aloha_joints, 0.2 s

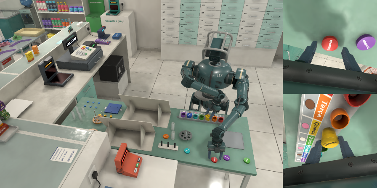R joints 106 -13 -111 111 -89 82 -18, 285 47 61, 28 -26 -93, 66 75 -1, 43. L joints 89 10 -112 36 -80 68 -136, 669 173 32, 18 7 -98, -30 95 1, 64. Torso joints 423. Base. Camera 1735 194 1335, -71 -38 -60, -43 90 -6
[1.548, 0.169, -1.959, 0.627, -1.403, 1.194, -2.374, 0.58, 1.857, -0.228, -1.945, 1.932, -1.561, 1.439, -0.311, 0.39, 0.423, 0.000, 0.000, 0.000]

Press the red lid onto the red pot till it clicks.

[1.520, 0.151, -1.959, 0.592, -1.406, 1.178, -2.386, 0.58, 1.846, -0.234, -1.958, 1.927, -1.573, 1.432, -0.306, 0.28, 0.423, 0.000, 0.000, 0.000]
